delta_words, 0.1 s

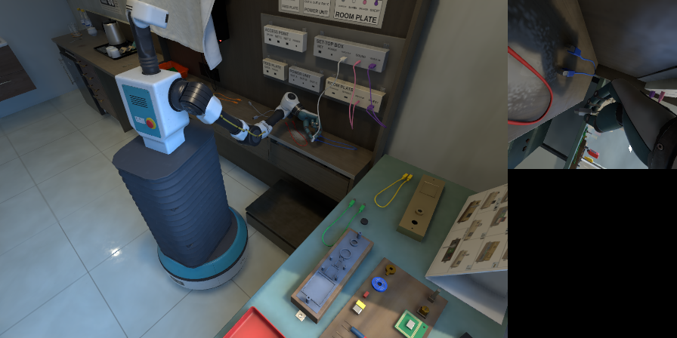R 235 830 1103, 3 46 -89, 99 9 8, 3, tips 16 35 124, 24 54 125, 7 54 125, -10 42 56, -22 41 51. Base. Camera 1643, -5 68 73, 100 7 0

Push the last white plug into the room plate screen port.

R left 6 up 21 away 12 tipaway 1 cw 1 tipright 10 close 3t502522492i497488495m498489495r500500500l500500500 B500500500
